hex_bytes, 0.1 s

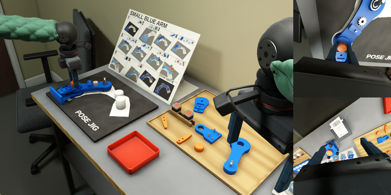R 195 363 326, 0 100 0, -42 0 91, 110. L -295 594 948, 0 100 0, 55 0 -84, 30. Base. Camera 663, 0 58 81, 100 -1 0

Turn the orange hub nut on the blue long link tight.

8008008008008008000007FB7FF8018038038BBFE7800800800
